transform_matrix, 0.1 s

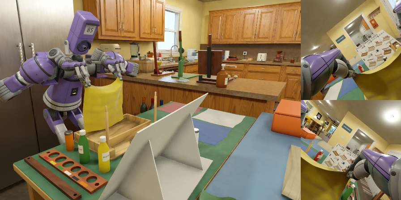R 595 -266 263, 53 1 -85, 85 1 53, 0, tips 15 40 125, 24 49 125, 7 50 126, -10 43 56. L 592 -59 264, 53 0 -85, -85 -1 -53, 0, tips 17 -40 126, 20 -51 126, 7 -45 63, -10 -43 56. Base. Camera 1345 -767 424, -60 76 -26, 79 62 1
right matrix: -0.009 0.847 0.531 0.595 1.000 0.005 0.008 -0.266 0.004 0.531 -0.847 0.263; gripper: 0.000; thumb: 0.015 0.040 0.125; index: 0.024 0.049 0.125; middle: 0.007 0.050 0.126; ring: -0.010 0.043 0.056
left matrix: 0.009 -0.846 0.533 0.592 -1.000 -0.008 0.004 -0.059 0.001 -0.533 -0.846 0.264; gripper: 0.000; thumb: 0.017 -0.040 0.126; index: 0.020 -0.051 0.126; middle: 0.007 -0.045 0.063; ring: -0.010 -0.043 0.056
base: 0.000 0.000 0.000

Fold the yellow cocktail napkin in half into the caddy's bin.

right matrix: -0.009 0.847 0.531 0.598 1.000 0.005 0.008 -0.267 0.004 0.531 -0.847 0.248; thumb: 0.016 0.055 0.120; index: 0.022 0.042 0.123; middle: 0.006 0.043 0.122
left matrix: 0.009 -0.851 0.525 0.596 -1.000 -0.007 0.005 -0.058 -0.001 -0.525 -0.851 0.249; thumb: 0.016 -0.057 0.120; index: 0.019 -0.036 0.120
